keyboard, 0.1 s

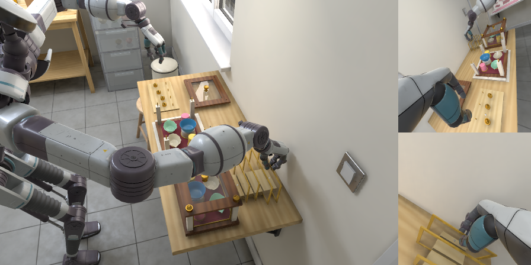R 297 949 792, 0 100 0, 97 0 26, 0, tips 21 46 153, 33 67 154, 9 65 155. L -217 829 1408, 0 100 0, -86 0 51, 19, tips 21 -31 153, 23 -86 155, 9 -55 93. Base. Camera 1067, 1 70 72, 100 -1 0

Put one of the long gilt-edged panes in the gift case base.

R> r10 x1 L> x1
